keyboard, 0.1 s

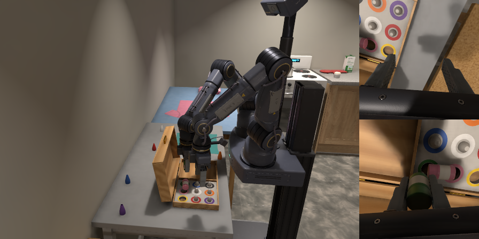R 35 687 1070, -1 100 -1, 16 0 -99, 28. L 82 601 865, 0 100 0, 16 0 -99, 70. Base. Camera 783, 0 38 92, 100 0 0

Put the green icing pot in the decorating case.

R> d6 w16 j1 x6
